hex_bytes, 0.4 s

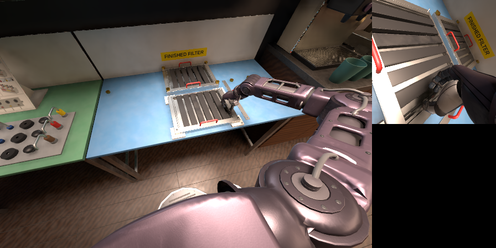R 227 507 455, 22 97 -6, -58 18 80, 26, tips 13 20 104, 20 58 105, 6 59 105, -8 34 55, -18 33 50. Base. Head -20 56. Camera 575, 0 83 56, 100 0 0

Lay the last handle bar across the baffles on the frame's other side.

7FE803801800800800ABA8008008008008008008008008008008008008008008008A53919FB800800
